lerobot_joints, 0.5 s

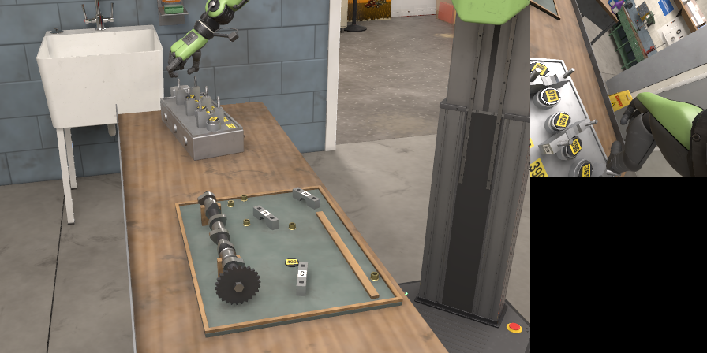R joints -58 94 51 11 94, 302 -800 1041, -11 -38 -92, 96 -27 0, 20, tips 17 22 107, 17 72 107, 6 44 74, -10 41 66. Torso joints 862. Base. Camera 1699 357 1562, -77 -48 -43, -52 85 -1
{"j1.pos": -58.4, "j2.pos": 93.7, "j3.pos": 50.9, "j4.pos": 11.1, "j5.pos": 93.6, "grip.pos": 21, "thumb_x.pos": 16.8, "thumb_y.pos": 22.5, "thumb_z.pos": 106.6, "index_x.pos": 16.7, "index_y.pos": 71.6, "index_z.pos": 107.4, "middle_x.pos": 6.3, "middle_y.pos": 43.8, "middle_z.pos": 74.4, "ring_x.pos": -10.5, "ring_y.pos": 40.6, "ring_z.pos": 65.5, "t1.pos": 861.7, "forward.pos": 0.0, "left.pos": 0.0, "turn_left.pos": 0.0}

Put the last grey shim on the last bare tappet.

{"j1.pos": -58.6, "j2.pos": 94.2, "j3.pos": 51.2, "j4.pos": 10.8, "j5.pos": 94.1, "grip.pos": 21, "thumb_x.pos": 16.4, "thumb_y.pos": 22.2, "thumb_z.pos": 106.9, "index_x.pos": 16.8, "index_y.pos": 70.8, "index_z.pos": 107.4, "middle_x.pos": 6.3, "middle_y.pos": 43.8, "middle_z.pos": 74.5, "ring_x.pos": -10.5, "ring_y.pos": 40.4, "ring_z.pos": 64.8, "t1.pos": 861.3, "forward.pos": 30.6, "left.pos": 3.4, "turn_left.pos": 13.2}
